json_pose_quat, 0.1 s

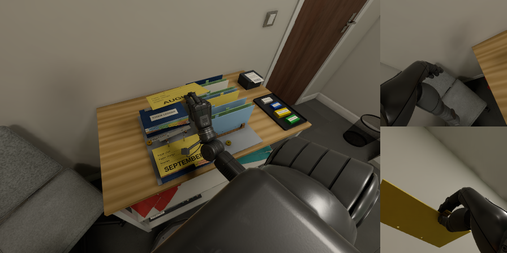R 429 -332 269, 97 -23 1, -1 0 100, 0, tips 14 42 124, 23 55 125, 6 55 126, -10 42 56, -22 42 51. L 524 173 441, 0 0 -100, -100 0 0, 96, tips 15 12 123, 21 -106 124, 4 -106 125, -13 -107 122, -28 -104 102. Base. Head -38 50. Camera 53 -48 663, 50 -40 -77, -62 -79 0
{"right": {"position": [0.429, -0.332, 0.269], "rotation": [0.557, 0.552, 0.434, 0.443], "gripper": 0.000, "thumb": [0.014, 0.042, 0.124], "index": [0.023, 0.055, 0.125], "middle": [0.006, 0.055, 0.126], "ring": [-0.010, 0.042, 0.056], "little": [-0.022, 0.042, 0.051]}, "left": {"position": [0.524, 0.173, 0.441], "rotation": [0.000, 0.707, -0.707, 0.000], "gripper": 0.096, "thumb": [0.015, 0.012, 0.123], "index": [0.021, -0.106, 0.124], "middle": [0.004, -0.106, 0.125], "ring": [-0.013, -0.107, 0.122], "little": [-0.028, -0.104, 0.102]}, "base": [0.000, 0.000, 0.000], "head": [-0.664, 0.873]}

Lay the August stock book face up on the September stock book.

{"right": {"position": [0.395, -0.294, 0.236], "rotation": [0.568, 0.541, 0.428, 0.450], "thumb": [0.017, 0.061, 0.116], "index": [0.021, 0.045, 0.122], "middle": [0.005, 0.045, 0.120], "little": [-0.021, 0.041, 0.051]}}
